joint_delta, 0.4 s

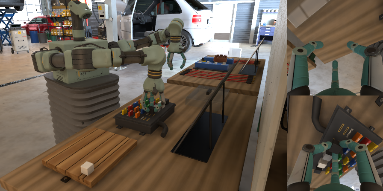R joints 99 3 -96 67 -112 110 14, 541 30 944, -7 -1 -100, -97 -24 7, 24, tips 0 -18 144, 19 11 145, -18 10 145. L joints 131 78 -108 113 -125 136 -92, 360 441 1041, 0 0 -100, 24 -97 0, 71, tips 0 43 146, 37 -22 146, -37 -22 146. Torso joints 305. Base. Camera 1135 -645 1334, -65 68 -34, 72 69 -1

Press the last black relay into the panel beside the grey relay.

R486500497501495488506501t500528482i458479462m542479462 L498498500498501498501501i500500500m500500500 B500500500
